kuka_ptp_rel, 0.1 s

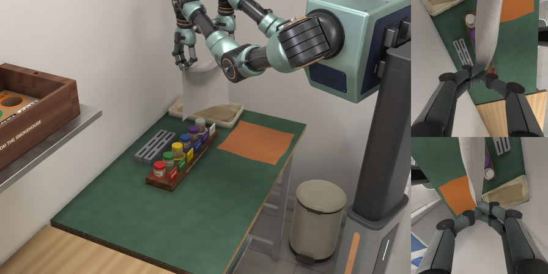R joints 53 -17 63 -11 -115 9, 632 -91 383, 1 0 -100, 100 0 1, 0, tips 0 -4 142, 12 6 145, -12 4 145. L joints 52 -16 63 -11 -115 8, 635 105 383, 2 0 -100, -100 0 -2, 0, tips 0 6 142, 12 -3 145, -12 -5 145. Torso joints 942. Base. Camera -540 1186 1106, 59 -60 -54, -70 -71 2

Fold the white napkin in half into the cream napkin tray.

R: PTP_REL {A1 -0.07, A2 -0.07, A3 0.17, A4 -0.10, A5 -0.08, A6 -0.01}
L: PTP_REL {A1 -0.10, A2 0.01, A3 0.24, A4 -0.02, A5 -0.11, A6 -0.05}
SET_base({forward 22.0, left -10.9, turn_left -1.27})
